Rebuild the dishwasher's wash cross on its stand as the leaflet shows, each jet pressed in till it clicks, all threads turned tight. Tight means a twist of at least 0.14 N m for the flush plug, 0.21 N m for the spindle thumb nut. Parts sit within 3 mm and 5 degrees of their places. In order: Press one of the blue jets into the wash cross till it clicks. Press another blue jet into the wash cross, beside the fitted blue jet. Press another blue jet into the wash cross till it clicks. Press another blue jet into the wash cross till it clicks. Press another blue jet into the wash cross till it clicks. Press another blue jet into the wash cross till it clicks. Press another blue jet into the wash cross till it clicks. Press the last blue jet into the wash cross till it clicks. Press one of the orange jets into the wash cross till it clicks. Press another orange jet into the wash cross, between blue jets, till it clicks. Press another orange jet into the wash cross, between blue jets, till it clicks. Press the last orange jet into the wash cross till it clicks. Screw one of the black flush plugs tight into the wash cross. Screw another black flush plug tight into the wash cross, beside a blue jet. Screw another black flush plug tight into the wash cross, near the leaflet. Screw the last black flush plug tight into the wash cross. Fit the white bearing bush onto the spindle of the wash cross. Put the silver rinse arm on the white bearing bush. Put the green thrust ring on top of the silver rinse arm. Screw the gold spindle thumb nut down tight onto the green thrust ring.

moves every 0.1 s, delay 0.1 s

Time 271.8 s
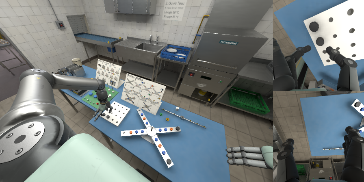C543 R613612264500600500414500551126t500425645i523574647m500574647r477574647e634523196 L432675362492599494581510558038t500529645i523399631m500473646r477397629e393558328 E530543

L502514498t500497499i500499499m500505499r500502502
L501515499t500499500i500498498m500501500r500500501
L500513499t500499500i500498498m500502500
L500511499t500495500i500499499m500507499r500503502
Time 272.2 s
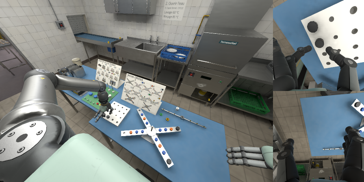C543 R613612264500600500414500551126t500425645i523574647m500574647r477574647e634523196 L432680362492599494581510558035t500528644i523400632m500475646r477398629e396560330 E530543

L500510498t500498501i500497497m500501501r500501500
L500510498t500496501i500497497m500503501r500498498
L499509498t500496501m500503501r500496496
L500505499t500495500m500505500
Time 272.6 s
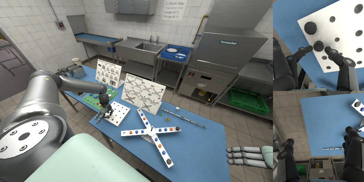C543 R613612264500600500414500551126t500425645i523574647m500574647r477574647e634523196 L432685362492599494581510558030t500525645i523401632m500478646r477402633e397562331 E530543

Lt500494500m500505500
Lt500498499i500497497m500505498
Lt500495498i500499499m500510496r500498498
L499501498500500500500t500491497i500502502m500516494r500502501
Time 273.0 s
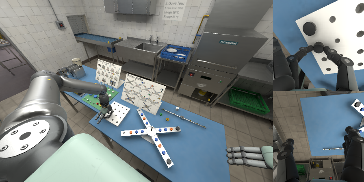C543 R613612264500600500414500551126t500425645i523574647m500574647r477574647e634523196 L432686362492600494581510558024t500522645i523401632m500480647r477402633e398562331 E530543

Lt500490497i500505504r500504503
L499499499i500506504r500505503
L499494499i500506504r500503502
L499487499t500492497i500506504m500512496r500501501
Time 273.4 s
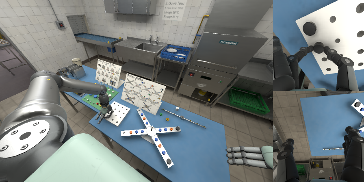C543 R613612264500600500414500551126t500425645i523574647m500574647r477574647e634523196 L432687362492600495581509558023t500521645i523406637m500481646r477409639e398562331 E530543

L501478498t500495499i500507504m500508498
L505473498t500496499i500505503m500506499r500496497
L521476495i500502501m500506498r500496497
L539482492i500502501m500508498
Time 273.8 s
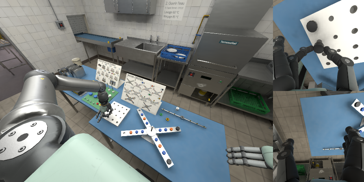C543 R613612264500600500414500551126t500425645i523574647m500574647r477574647e634523196 L433678362492600495581509558024t500522645i523414641m500481647r477411640e395560329 E530543

L551487491m500507498
L555490489i500501500r500496497
L556491489i500499500
L555491488i500499499r500495497e540500522
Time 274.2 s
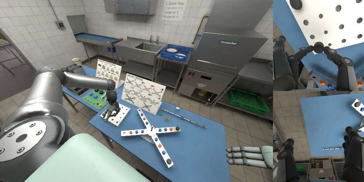C543 R613612264500600500414500551126t500425645i523574647m500574647r477574647e634523196 L453672358492600495581509558024t500522645i523416642m500480647r477411640e404559336 E530543

L554490488e543497521
L554490488
L555491489499500500500
L554491490
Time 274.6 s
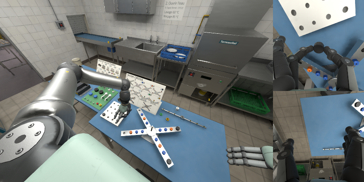C543 R613612264500600500414500551126t500425645i523574647m500574647r477574647e634523195 L481668353492600495581510558024t500522645i523415641m500480647r477407637e427559346 E530543

L553491490
L549492490
L539494491
L528495493
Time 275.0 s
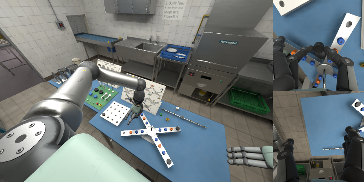C543 R612612264500600500414500551126t500425645i523574647m500574647r477574647e634523195 L503664350492599494581510558024t500522645i523415641m500480647r477407637e445560349 E530543

L514497496
hold
hold
hold
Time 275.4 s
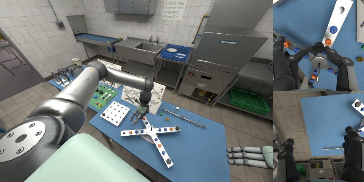C543 R612612263500600500414500551126t500425645i523574647m500574647r477574647e633523195 L509664349492599494581510558024t500522645i523415641m500480647r477407637e449560350 E530543

hold
hold
L499499500
hold
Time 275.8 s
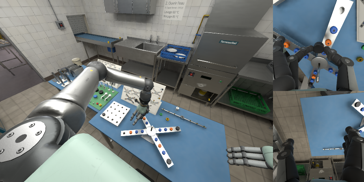C543 R612612264500600500414500551126t500425645i523574647m500574647r477574647e634523195 L509664349492600494581510558024t500522645i523415641m500480647r477407637e449560350 E530543

L498499500
hold
hold
hold
B501500504
